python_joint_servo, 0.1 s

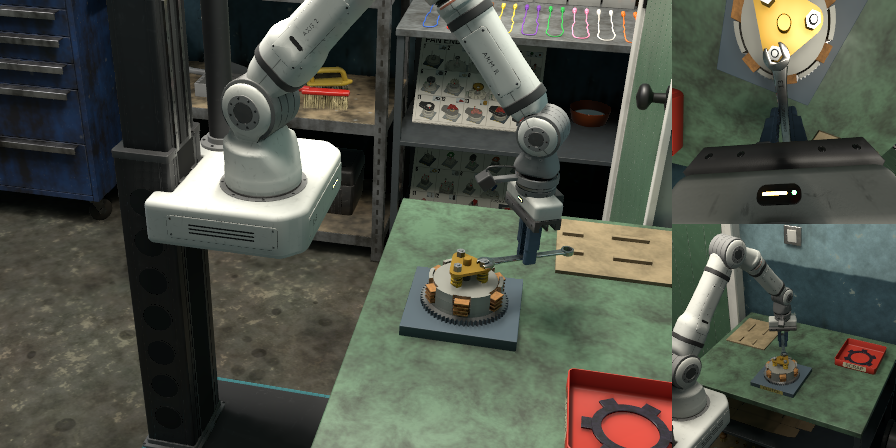R joints 14 34 107 0 40 -42, 559 -124 105, -1 0 -100, -48 88 0, 13. Torso joints 509. Base. Camera 555 -1464 890, -20 85 -49, 97 24 1
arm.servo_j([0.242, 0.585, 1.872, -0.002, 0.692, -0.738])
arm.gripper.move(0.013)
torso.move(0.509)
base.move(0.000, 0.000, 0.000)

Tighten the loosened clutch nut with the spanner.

arm.servo_j([0.250, 0.587, 1.864, -0.001, 0.697, -0.694])
arm.gripper.move(0.000)
